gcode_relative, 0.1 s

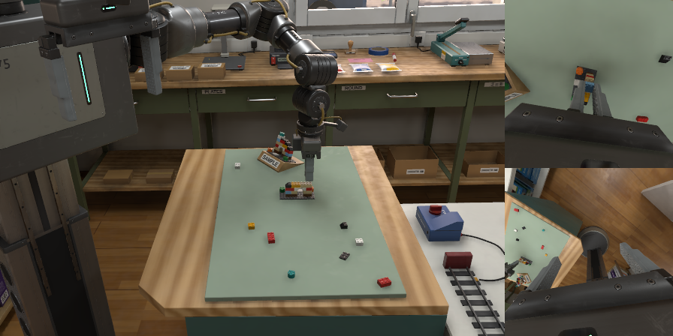R 455 -41 1362, 0 0 -100, 0 -100 0, 110. L 288 576 941, 0 0 -100, 68 -73 0, 15. Base. Camera 970 -316 1545, -63 63 -46, 72 70 -3

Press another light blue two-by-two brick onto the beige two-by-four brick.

T2 G91 G1 X-0.3 Y0.3 Z-1.1 A0.2 B0.0 C-0.3 S6.9
